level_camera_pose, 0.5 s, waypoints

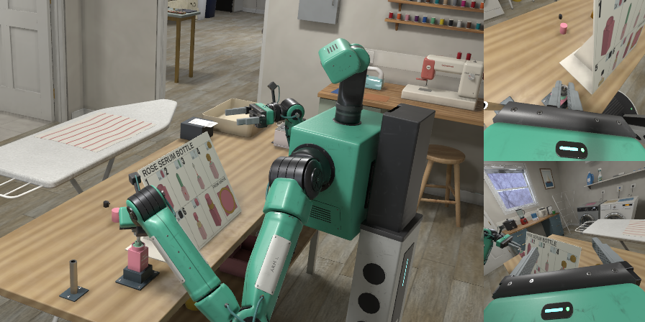R 19 598 1937, -94 7 -34, -34 4 94, 110. L -217 766 1435, -19 68 71, 97 0 26, 13. Camera 923, 3 36 93, 100 -7 0
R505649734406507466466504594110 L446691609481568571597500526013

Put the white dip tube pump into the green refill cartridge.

L446697609481568571597500526009
